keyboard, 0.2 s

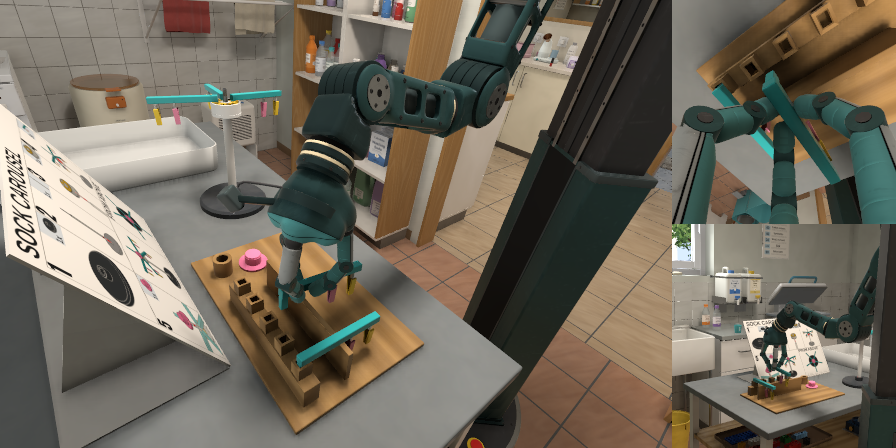R -12 328 340, -5 100 -4, 43 6 90, 14, tips 0 -14 152, 16 9 152, -12 7 151. Base. Camera 449, 5 56 83, 100 -9 0

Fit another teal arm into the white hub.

> a7 r20 w39 k3 e5 j4 x14 thumb 0 1 -1 index -2 0 -1 middle 1 0 -1
